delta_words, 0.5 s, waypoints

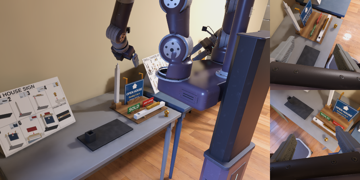R 342 290 1166, -72 69 6, -3 -13 99, 94. L -20 294 1023, 21 68 70, 88 17 -44, 94. Base. Camera 746, 2 40 91, 100 -6 0

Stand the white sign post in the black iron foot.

R left 1 away 2 L left 1 down 1 away 2 B626484531
